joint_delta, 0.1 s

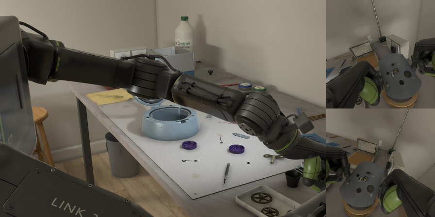R joints 67 22 -68 60 68 -43 28, 674 -64 121, 0 39 -92, 98 20 8, 0, tips 21 44 81, 17 48 124, 6 44 74, -10 40 66, -22 39 59. L joints 70 23 -82 79 33 -57 91, 648 47 122, 18 -34 -92, -96 -28 -8, 0, tips 21 -44 80, 17 -47 124, 6 -43 75, -10 -40 66, -22 -39 59. Torso joints 407. Base. Camera 259 -586 554, 11 94 -33, 99 -13 -4

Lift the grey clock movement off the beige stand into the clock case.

R502497500504499500504500t500500501i500499500m500500500r500500500l500500500 L502496501500501501500500t500500500i500502499m500500500r500499500l500500500 B500500500
